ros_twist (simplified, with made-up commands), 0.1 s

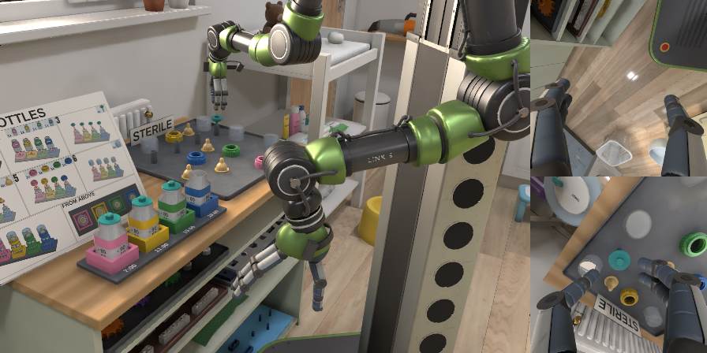R 284 -708 119, 0 1 -100, -16 99 1, 53, tips 0 -36 145, 12 34 147, -12 35 147. L 258 218 48, 30 0 -95, -95 0 -30, 126, tips 0 75 145, 12 -74 147, -12 -74 147. Base. Camera 429 911 592, -18 -89 -41, -98 17 5

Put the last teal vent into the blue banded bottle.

right_twist: {linear: {x: 0.000, y: 0.000, z: 0.000}, angular: {x: 0.00, y: 0.00, z: 0.00}}
right_gripper: {position: 0.054}
right_thumb: {thumb_x: 0.000, thumb_y: 0.000, thumb_z: 0.000}
right_index: {index_x: 0.000, index_y: 0.000, index_z: 0.000}
right_middle: {middle_x: 0.000, middle_y: 0.000, middle_z: 0.000}
left_twist: {linear: {x: 0.000, y: 0.000, z: 0.000}, angular: {x: 0.00, y: 0.00, z: 0.00}}
left_gripper: {position: 0.126}
left_thumb: {thumb_x: 0.000, thumb_y: 0.000, thumb_z: 0.000}
left_index: {index_x: 0.000, index_y: 0.000, index_z: 0.000}
left_middle: {middle_x: 0.000, middle_y: 0.000, middle_z: 0.000}
cmd_vel: {linear: {x: 0.000, y: 0.000}, angular: {z: 0.00}}
